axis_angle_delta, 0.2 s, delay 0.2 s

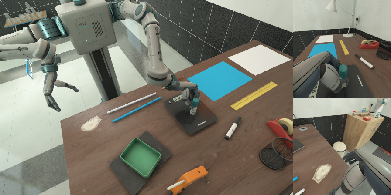R 459 -260 132, 30 36 -88, 43 -88 -21, 93, tips 15 -10 122, 21 103 119, 4 105 123, -13 105 119, -28 102 98. L 766 219 85, 58 5 -81, 9 -100 -1, 20, tips 15 -30 122, 21 -65 123, 4 -66 123, -12 -59 120, -27 -61 108. Camera 1042 -136 624, -60 28 -75, 50 86 -8

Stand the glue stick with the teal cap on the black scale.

right position: 0.0 0.0 0.0
left position: 0.0 0.0 -0.2; rotation: -0.22 0.97 0.07 0.2; gripper: 3.8; thumb: 0.0 0.9 0.0; index: 0.0 -0.9 0.0; middle: 0.0 -0.8 0.0; ring: 0.0 -1.4 0.0; little: 0.0 -1.4 0.0
